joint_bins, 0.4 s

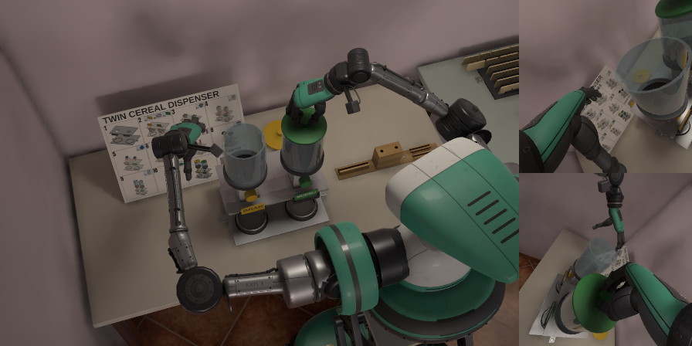R joints 84 3 -52 84 76 -85 -1, 442 154 1187, -1 6 -100, 26 96 6, 13, tips 15 34 124, 21 62 125, 5 62 125, -13 57 122, -27 59 109. L joints -12 92 30 97 104 -68 -18, 469 442 1124, 0 1 -100, -90 43 0, 96, tips 15 26 115, 21 -120 115, 4 -120 116, -12 -121 113, -28 -116 93. Torso joints 302. Base. Camera -394 487 2464, 49 -12 -86, -28 -96 -2

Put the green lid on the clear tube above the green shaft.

128 128 128 128 128 128 128 40 127 119 130 129 135 130 128 132 129 128 128 128 128 129 128 128 128 128 128 128 128 128 255 128 128 128 128 128 128 128 128 128 128 128 128 128 128 128 128 128 128 128
